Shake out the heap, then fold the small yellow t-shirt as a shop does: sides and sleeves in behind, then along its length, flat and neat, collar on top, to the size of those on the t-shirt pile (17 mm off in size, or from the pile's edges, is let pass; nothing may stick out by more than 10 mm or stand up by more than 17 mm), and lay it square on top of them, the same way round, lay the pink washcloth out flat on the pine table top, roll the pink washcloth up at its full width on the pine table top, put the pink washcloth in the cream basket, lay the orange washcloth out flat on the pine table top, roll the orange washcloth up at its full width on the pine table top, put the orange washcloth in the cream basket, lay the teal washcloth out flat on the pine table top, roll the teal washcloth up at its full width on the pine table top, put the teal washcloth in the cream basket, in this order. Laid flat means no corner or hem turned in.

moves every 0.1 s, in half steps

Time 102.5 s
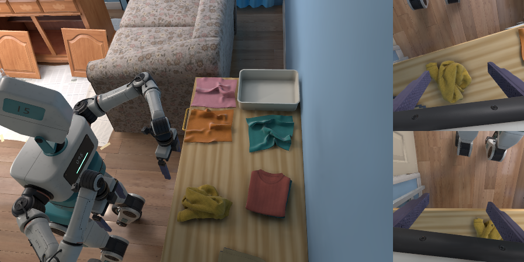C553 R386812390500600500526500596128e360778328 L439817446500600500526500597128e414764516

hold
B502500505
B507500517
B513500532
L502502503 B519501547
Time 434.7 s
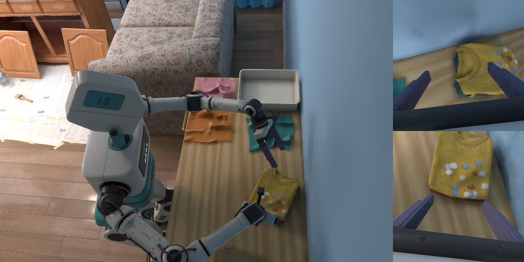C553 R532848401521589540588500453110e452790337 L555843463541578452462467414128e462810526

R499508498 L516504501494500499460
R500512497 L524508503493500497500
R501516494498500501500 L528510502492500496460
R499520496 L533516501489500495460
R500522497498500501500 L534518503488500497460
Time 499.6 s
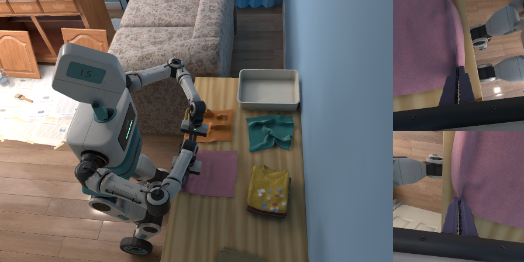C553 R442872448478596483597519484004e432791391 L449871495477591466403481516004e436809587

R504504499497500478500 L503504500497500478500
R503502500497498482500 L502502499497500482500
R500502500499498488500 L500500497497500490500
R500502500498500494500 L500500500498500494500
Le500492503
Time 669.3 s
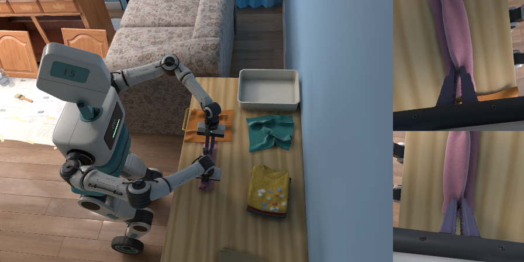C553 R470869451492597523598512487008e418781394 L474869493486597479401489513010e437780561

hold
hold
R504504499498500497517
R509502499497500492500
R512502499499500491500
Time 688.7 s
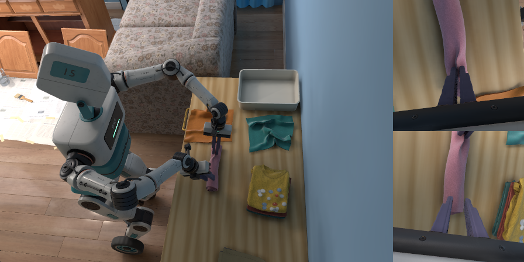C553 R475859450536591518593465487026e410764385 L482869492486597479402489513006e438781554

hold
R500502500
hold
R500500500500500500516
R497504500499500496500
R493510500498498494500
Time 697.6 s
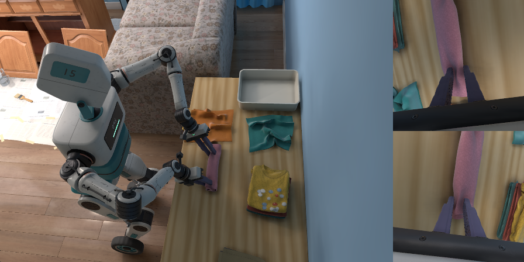C553 R473871450551584516586450488024e410775382 L478871492545585471414550512023e432778575

R500500500500500500496
hold
hold
hold
R502504499500500500495 L500504500500500500495
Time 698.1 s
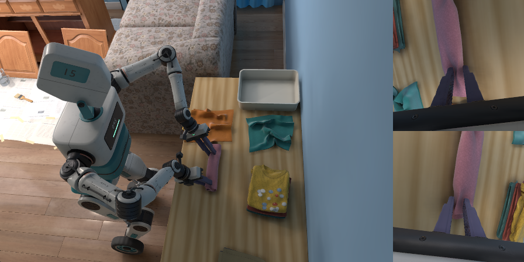C553 R473871450552584516586450488020e410775381 L478871492545584471414550512021e432778575

R502506499 L500506500
R502508499500500503495 L501508502500500500495
hold
R502506499500500500495 L501506502500500503495
hold
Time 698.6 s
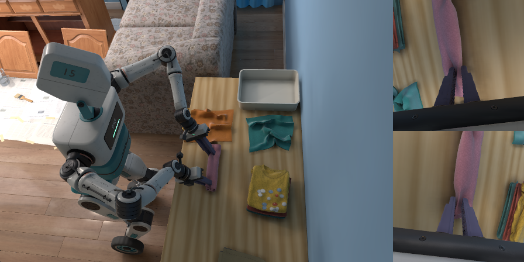C553 R473871450551584516586450489014e410776381 L478871492545584471414550512014e432778575

R502508499501500502495
hold
R502508499498500501500 L501506502501500502496
L501508502501500502504
hold
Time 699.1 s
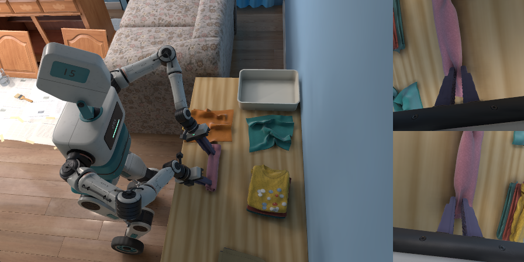C553 R473871450552584516586450489014e411776382 L478871492545584471414550512013e432778575

R500506500 L501508502501498502504
R494504499502502506500 L498506504501498504500
R490504500501502512500 L491504504501498509500
R483502500502500516504 L482502506504500517500
R476500500502500523500 L477502506505500524500
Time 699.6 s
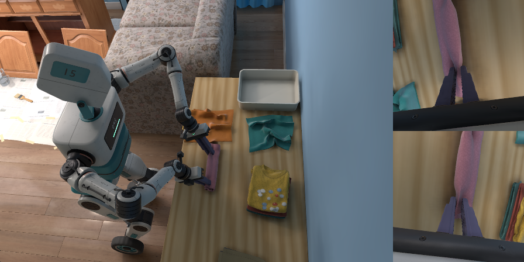C553 R471871451546587517589455488013e410774382 L476871492541587472412545512012e432776575

R476496500502502530500 L477498506505500531500
R481494501503500535500 L482496506506500535500
R493494500505500538504 L492494503504500537504
R503494498508500539500 L503492500502500538500
R509494499511500536500 L507494500501500539500
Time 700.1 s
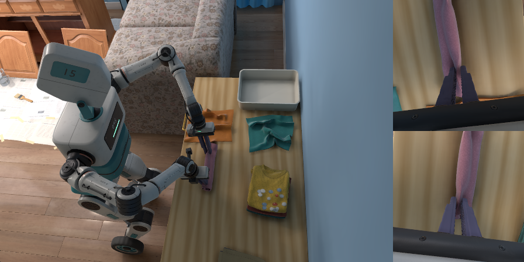C553 R468869451518596521598485486011e412774384 L473869493512596475402516513011e433775571

R510494497510500535500 L510494500500500537500
R512496496508500536500 L512496499500500537500
R512496496508500536504 L512496499500500537500
R515498497509500533500 L514498500500500534504
R518498497507500530500 L519498499502498530500
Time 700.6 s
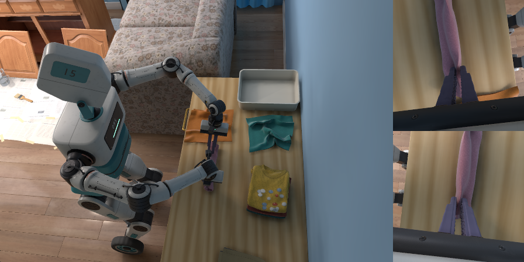C553 R471867451485594531597520487010e418784393 L476867493478594474403481513010e438785559

R520500498503500518500 L522500497503498518500
R527502496 L525502497
R528502495496500498500 L528504497502500496500
R531504495494500495500 L530506498504502492500
R531506495493500490500 L530506498506502491500
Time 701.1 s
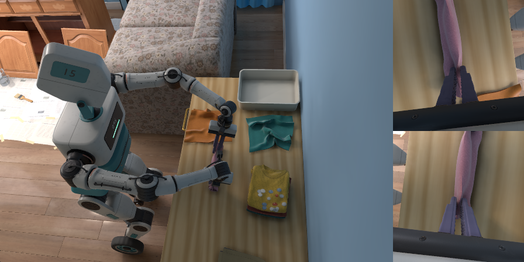C553 R477867450478592531596527487010e422789406 L482867492472593475404474512010e439789547

R530506493492500489500 L530506498505500489500
R528508495492498486500 L529510496503500483500
R527512496492498481500 L528512497502500479500
R522512497493500480500 L524510500503500480500
R518510494494502485500 L517510500501500484500
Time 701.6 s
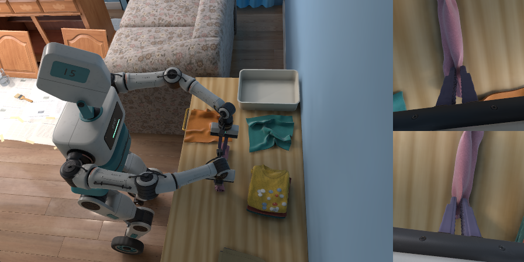C553 R484869449492597525598512487010e422787405 L490869490486597479401489513010e439787547

R511508495497500492500 L511508502500500490500
R505508497498500497500
L504506502
hold
hold
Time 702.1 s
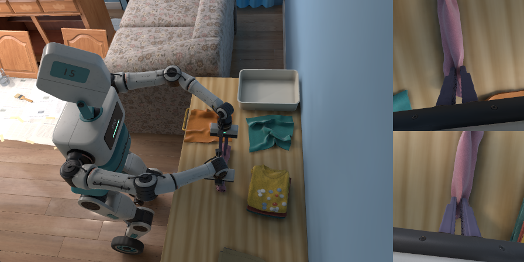C553 R486869449495597524599508486010e422787404 L491869490490597478401493513010e439787549

R505504497498500497517 L504502502502500499517e499492498
R508500497498500494500 L507498500502500496500e499486498
R509500496498500494500e497484495 L510496500501500494500
R508498494498500494500e498486494 L509496499499500496500
R506496498
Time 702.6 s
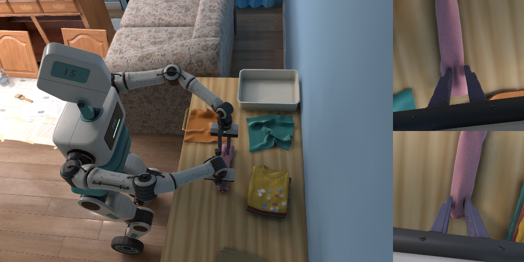C553 R487868448500597523599504487027e421784403 L493868490493597478401496513027e439785549

hold
L500500500
hold
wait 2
R501494502499500498500 L500492500500500497500
R501484502 L500484500
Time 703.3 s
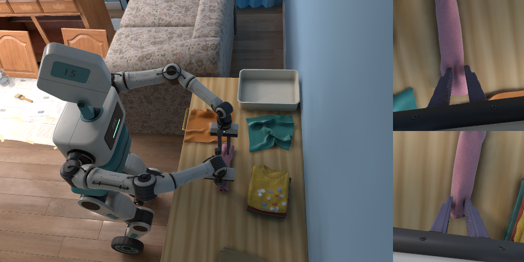C553 R488868448500597522599503487027e421784403 L493868490494597479401497513027e439784550

R500474500500500497500 L500476500500500497500
R500468500499500496500 L502468499499500496500
R498466501499500496500 L499464498498500494500
R496464501501500494500 L496462501498500494500
R490464500501500494500 L490464503498502494500
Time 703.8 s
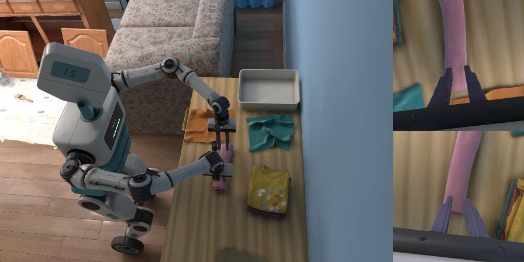C553 R487858448505597522599498486027e419778399 L492858490499597478401502513027e438778554

R483464500498500494500 L483464504498502494500
R477468499498500494500 L479468508499500496500
R474474499499500496500 L479474508499500496500
R479480498500500497500 L481480504
R486486500 L485486506500500497500
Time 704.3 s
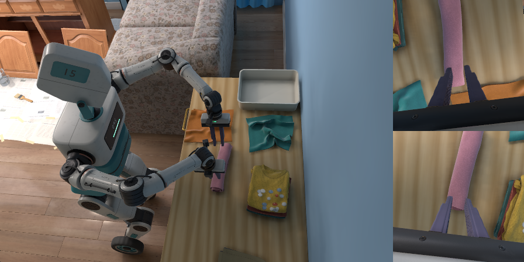C553 R481851448510597521599493486027e415770392 L487850492504597477401507514027e435771562

R493494500
R497498500500500500500
L499500498
hold
R499500498500500500513 L500500500500500500540
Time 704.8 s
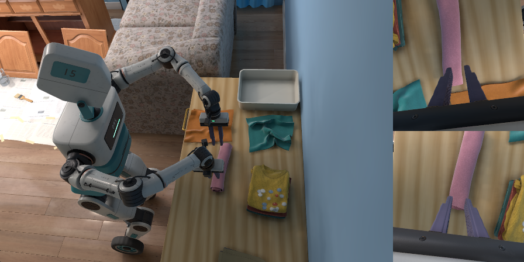C553 R481850448510597521599493486027e414769391 L486850492504597477401507514027e435770563

R494496492 L502500499500500500540
R488490479498500501500 L502500499502500499540
R478484466 L499500498505500497540
R473478458498500501500 L499500496505500494535
R467474450497500502500e468476462 L500502493505502494500
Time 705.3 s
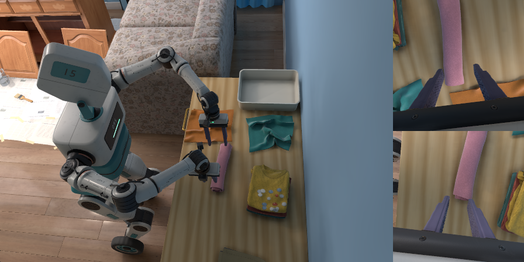C553 R475846440509598520599493486040e410767384 L486850491507598480402510514071e435769562

R463472445 L499502491505502494500
R462470446498500504500 L499502488507500493500
R462470446498500504500 L500502483507500493500
R462472446498498504500 L500502480508502494500
R460472447496498505500 L499504478507502493500
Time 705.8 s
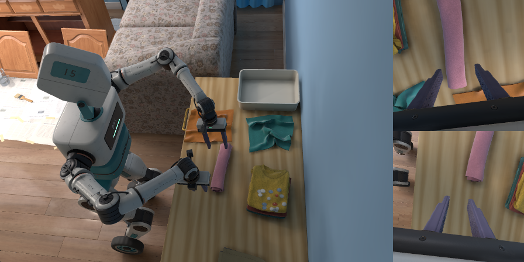C553 R465838425507598518599495487040e399762373 L486851487513598486403515516072e435767557

R460470447496500505500 L499506474511500487500
R458468449 L500510468514500482500
R456468445496500505500e455486471 L501518453518500477500e499478422
R456468445495500506500 L501528443521498475500
R463474455496500505500 L503536453521498475500
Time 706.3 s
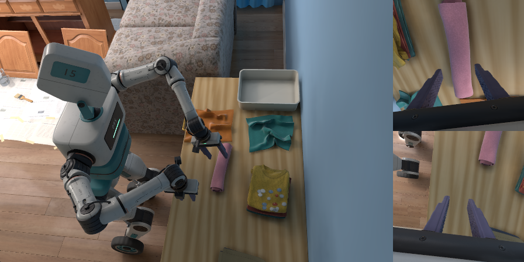C553 R453829411504599515599498487040e387760364 L486856475532595502407531519072e435763539

R472484468498500504500 L507540468518500477500
R480492482498500504500 L510546483510500486500
R489498491 L510552493
R495500496 L510546497e510538493
L509534499e511540502
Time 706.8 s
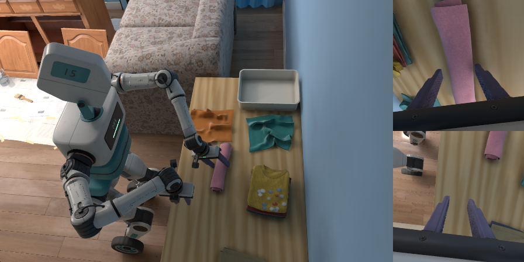C553 R449828407502599514599500487040e382760361 L489868472539592508410537521072e436770527

L506518501e508526504
R500500500
L500500500
hold
L500500500500500500478
L500502500
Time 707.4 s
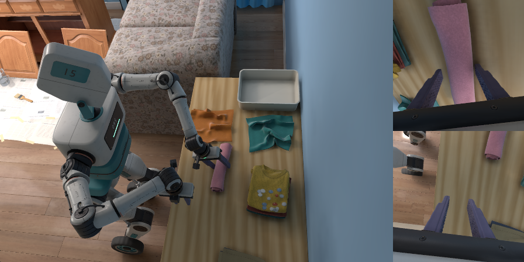C553 R449828407502599514599500487040e382760361 L489870472540591508410537521072e437773528

L500504500
L500506500502500499500
hold
L498502501
hold
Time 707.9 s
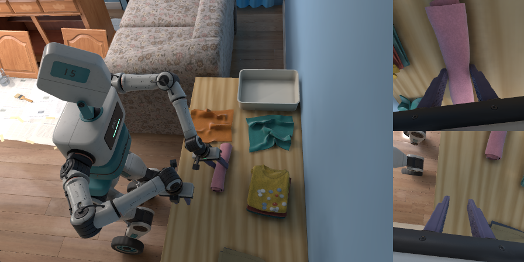C553 R449828407502599514599500487040e382760361 L489871472540591509410538521050e437773527

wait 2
L502502499500500500490
L502504499500500500490
L500504500498502501490
L503504500498502501490
L503502500500500500490
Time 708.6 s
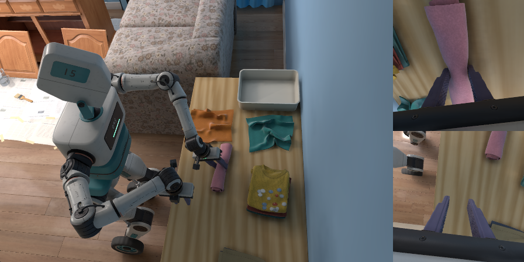C553 R449828407502599514599500487040e382760361 L489872472540591508410537522041e437774528

hold
L500500500
L500500500500500500497
hold
hold
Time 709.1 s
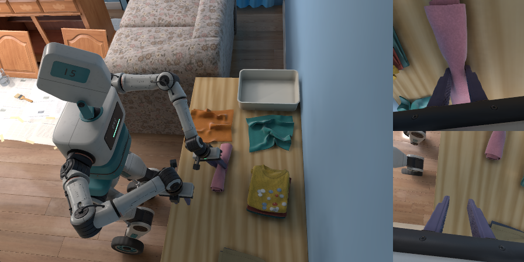C553 R449828407502599514599500487040e382760361 L489871472540591508410537522029e437774528

L500502500500500500495
hold
L498502501500500500495
hold
L500502500500498500495
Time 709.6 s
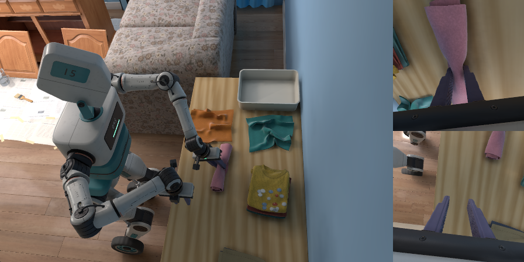C553 R449828407502599514599500487040e382760361 L489871472540591508410538522022e437774528

hold
hold
L499490498500502503500
L498476497500502503495
L497462500500500503500
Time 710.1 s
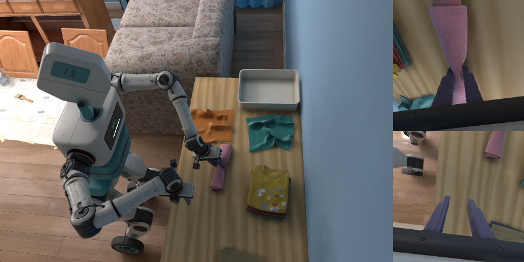C553 R449828407502599514599500487040e382760361 L489870472539592508410537522019e437773528

L496452501501500504500
L491442501502502506500
L486438505503504508495
L479436508503506508500
L472436513501506509500
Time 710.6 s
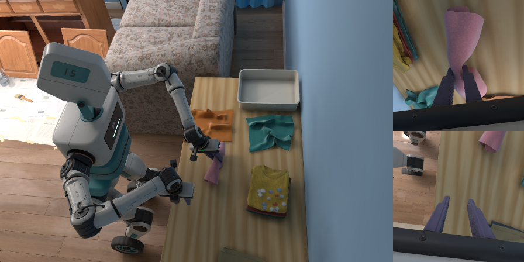C553 R449828407502599514599500487040e382760361 L486853473534594509408531525018e435764532

L466440517501504509500
L460446519503504508505
L456454521504506509500
L456460521504508509500
L453466524503508508500
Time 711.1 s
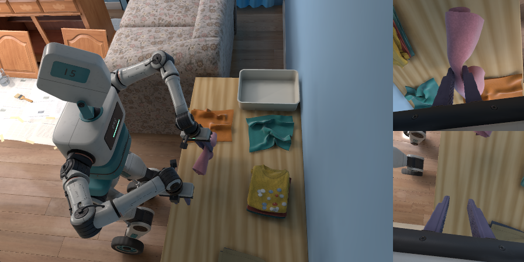C553 R449828407502599514599500487040e382760361 L476840478528596509408524530018e432755541

L448470527503508508500e484470533
L448476527503506508500
L451482525502506506500
L461488521502506506500
L472492515
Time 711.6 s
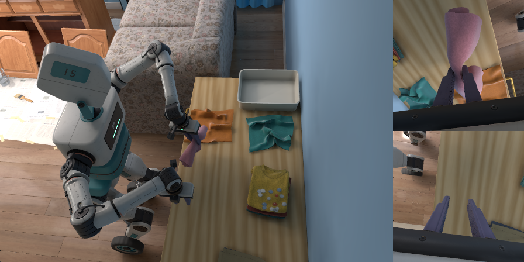C553 R449828407502599514599500487040e382760361 L462833485523597509409518537018e429749550

L486496508
hold
hold
hold
hold
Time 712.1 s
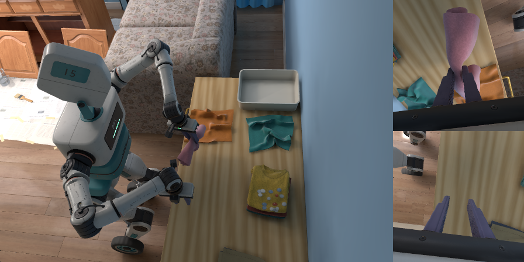C553 R449828407502599514599500487040e382760361 L460833486522597509409517538018e428748551

hold
hold
L498500501
hold
L500500500
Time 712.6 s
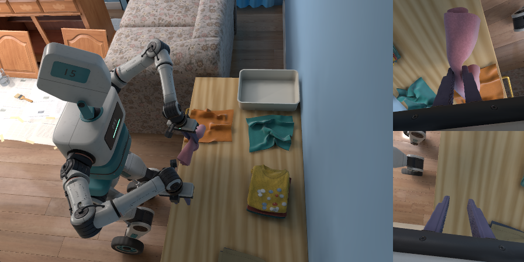C553 R449828407502599514599500487040e382760361 L460833486522597509409517538018e428748551

hold
hold
hold
hold
B500500501
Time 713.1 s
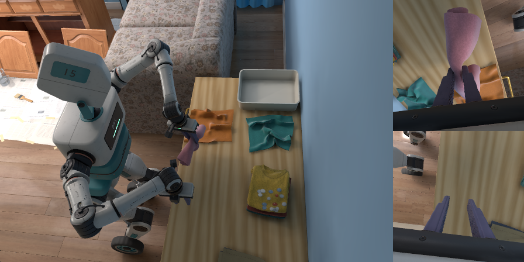C553 R449828407502599514599500487040e382760361 L460833486522597509409517538018e428748551

B500500505
B500500512
B501500520
B501500527
R501500502 B502500534
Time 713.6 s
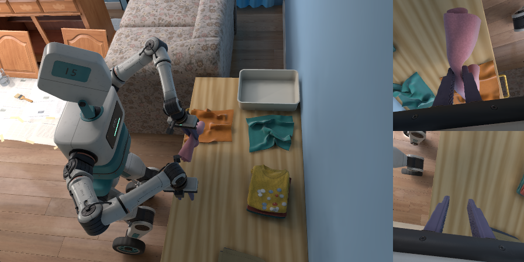C553 R454828413501599514600500493040e390760363 L460833493522597511407517532018e425748556

B502500541
R501500502 L500500503 B502500548
B502500554
L500498503500500500505 B502500560
B502500565
